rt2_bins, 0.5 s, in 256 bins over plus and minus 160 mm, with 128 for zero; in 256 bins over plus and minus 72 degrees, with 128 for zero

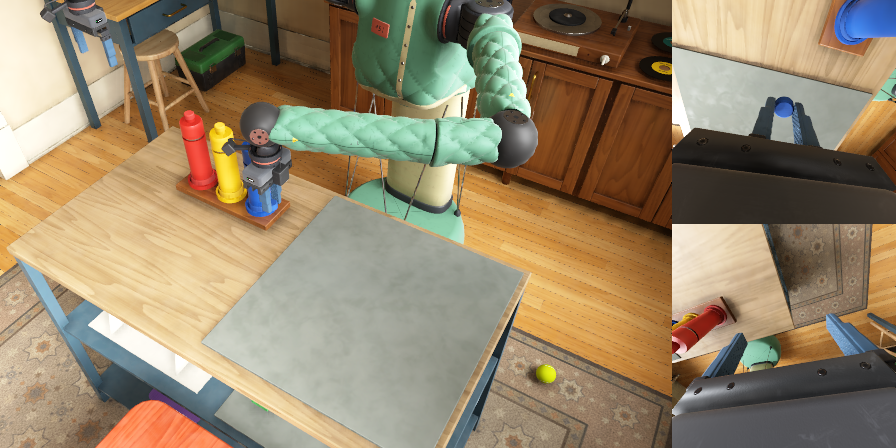R 780 -496 327, 0 0 -100, 0 -100 0, 110. L 837 133 194, 0 0 -100, -100 -8 0, 25. Base. Camera 1510 827 1080, -56 -43 -71, -60 80 -1

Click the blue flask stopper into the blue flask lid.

0 128 128 128 128 128 128 0 83 65 185 128 128 128 221 128 128 128
